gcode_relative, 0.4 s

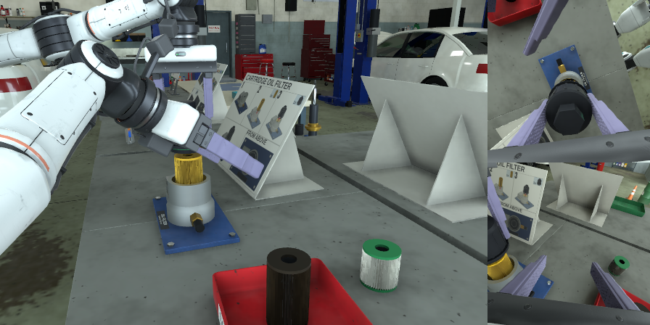R 540 -234 178, 80 15 -58, 18 -98 0, 92. L 530 -57 190, 1 0 -100, -90 43 -1, 75. Camera 265 -755 361, 47 83 -30, 87 -49 -1

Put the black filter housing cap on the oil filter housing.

T1 G91 G1 X0.0 Y0.1 Z0.0
T2 G91 G1 X-0.2 Y0.1 Z-42.0 A0.0 B0.0 C0.0 S65.6
